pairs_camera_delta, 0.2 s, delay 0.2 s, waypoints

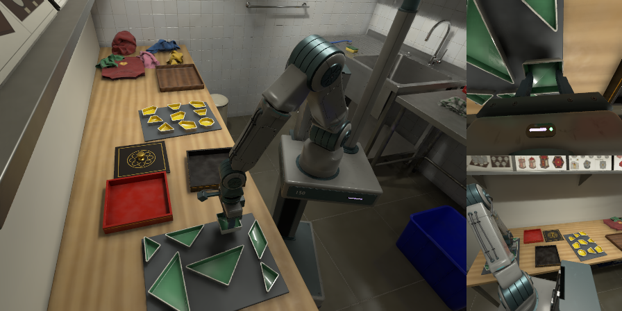R -16 220 884, -6 76 65, -30 -64 71, 46. Base. Camera 802, 6 -76 -64

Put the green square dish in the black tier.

position x=-18 y=-34 z=+16 rotation rx=-0.4 ry=+4.2 rz=+3.6 grip=+5 | base forward=+0 left=+0 turn_left=+0.0
